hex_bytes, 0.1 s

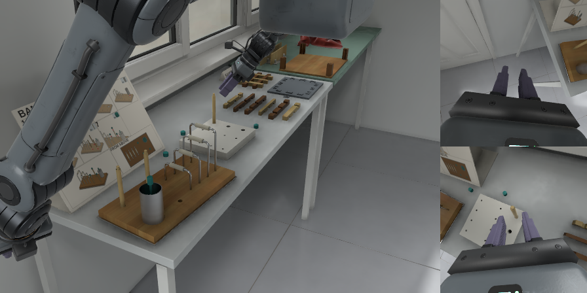R 12 528 1437, -63 77 -3, -5 0 100, 36. L -362 506 592, -39 77 51, 80 0 60, 25. Base. Camera 1483, 0 46 89, 100 0 0

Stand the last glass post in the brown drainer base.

8008008008008008009DD800800800800800800BA6800800800
